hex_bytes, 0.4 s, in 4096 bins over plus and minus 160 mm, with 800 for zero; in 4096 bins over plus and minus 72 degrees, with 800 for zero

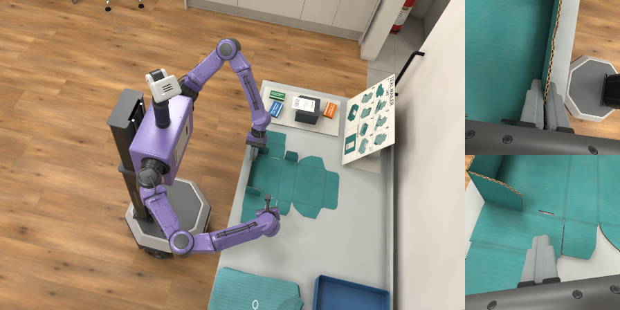R 263 1574 702, 14 73 67, 96 -26 9, 0. L 206 1591 971, -10 87 -48, -98 0 21, 7. Base. Camera 1630, 6 85 52, 100 -7 0

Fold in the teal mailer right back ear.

649A887C282D6E998EFFF81A8007458028BA807FFF800800800
